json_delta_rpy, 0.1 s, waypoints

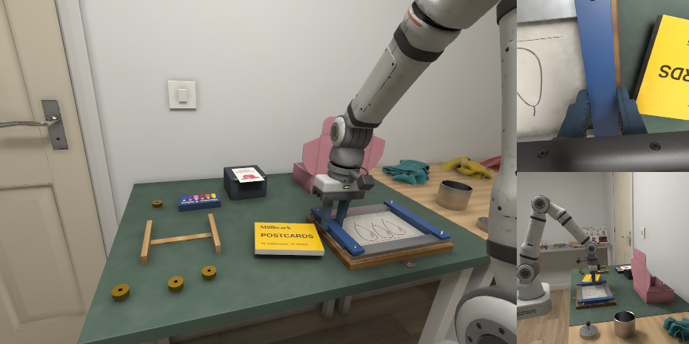R 442 -81 43, 1 5 -100, 15 99 5, 28. Camera 28 328 376, 84 -41 -35, -43 -90 4

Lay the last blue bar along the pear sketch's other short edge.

{"arm": {"position": {"x": 0.0, "y": 0.0, "z": -2.2}, "rotation": {"roll": 0.0, "pitch": 0.1, "yaw": 0.0}, "grip": 0.00}}
